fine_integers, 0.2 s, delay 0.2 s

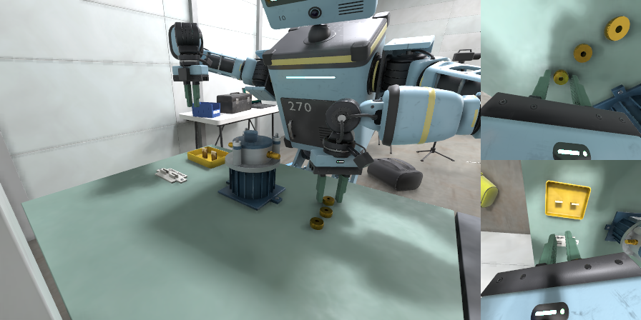R 429 -297 221, -1 0 -100, -30 95 0, 18. L 398 189 19, 1 -1 -100, 63 -77 1, 38. Base. Camera 915 335 311, -71 -61 -36, -65 76 -1
42908,-29727,22127,4765,-30989,-1,1778,39756,18862,1874,29444,10541,49,3802,0,0,0

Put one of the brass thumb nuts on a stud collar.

42914,-29715,22129,4764,-30990,-2,1779,39755,18863,1274,29436,10531,66,3802,3,-13,0
